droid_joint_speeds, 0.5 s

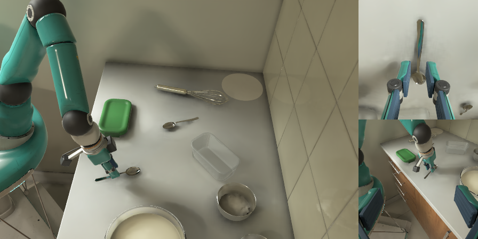R joints 2 23 81 50 94 74, 463 -81 309, -20 93 -31, 98 21 0, 96. L joints -3 18 120 -54 48 104, 450 288 40, 15 28 -95, -89 46 -1, 22. Torso joints 524. Camera 1031 -66 956, -48 51 -72, 68 73 6

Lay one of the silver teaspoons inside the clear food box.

[0.00, 0.00, 0.00, 0.00, 0.00, 0.00, 0.00, 0.06, 0.08, 0.03, -0.11, -0.09, 0.07, 0.77, 0.000]
